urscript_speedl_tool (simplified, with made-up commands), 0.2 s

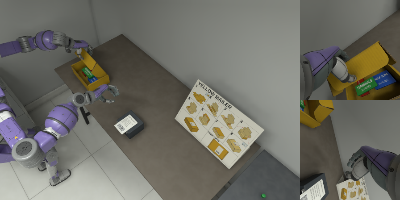R -192 976 721, 66 75 5, 24 -27 93, 19, tips 15 31 123, 21 63 125, 4 66 125, -13 68 121. L -412 1035 1103, 6 100 5, -77 7 -63, 43, tips 15 -18 125, 21 -76 125, 4 -75 125, -12 -75 122. Base. Camera 2026, 0 81 59, 100 0 0

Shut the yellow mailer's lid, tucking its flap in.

right: speedl(in_tool([0.000, -0.078, 0.047, 0.07, -0.41, -0.61]), a=5)
right: rq_move(190)
right: set_thumb([-0.005, -0.032, 0.010])
right: set_index([0.000, 0.022, 0.006])
right: set_middle([0.000, 0.010, 0.006])
right: set_ring([0.000, 0.000, 0.000])
left: speedl(in_tool([0.000, 0.104, 0.083, 0.61, 0.00, 0.00]), a=5)
left: rq_move(129)
left: set_thumb([0.000, 0.005, 0.000])
left: set_index([0.000, 0.000, 0.000])
left: set_middle([0.000, 0.000, 0.000])
left: set_ring([0.000, 0.000, 0.000])
set_base([0.000, 0.000, 0.00])
